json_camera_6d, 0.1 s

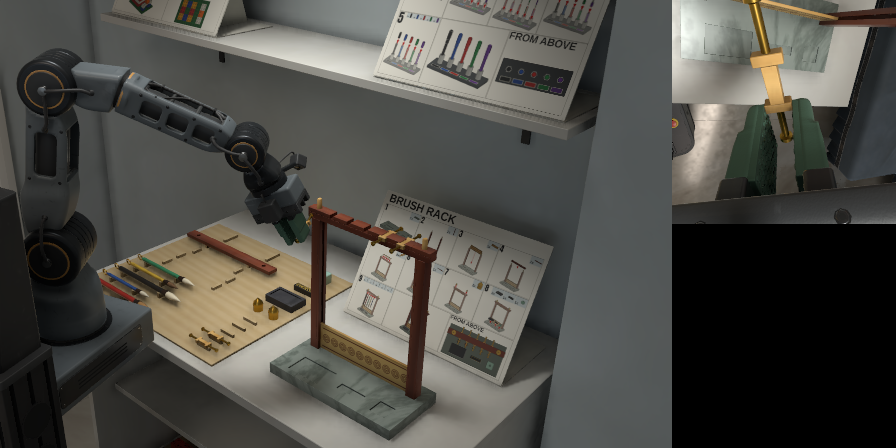R -72 17 1453, 43 80 42, 86 -22 -46, 15. Base. Camera 986, 2 -90 -43
{"arm": {"position": [-0.072, 0.017, 1.453], "rotation": [0.271, -0.559, 0.784, 0.862, -0.222, -0.456], "gripper": 0.015}, "base": [0.000, 0.000, 0.000]}

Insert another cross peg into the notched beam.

{"arm": {"position": [-0.036, -0.005, 1.432], "rotation": [0.410, -0.579, 0.705, 0.786, -0.167, -0.595], "gripper": 0.000}, "base": [0.000, 0.000, 0.000]}
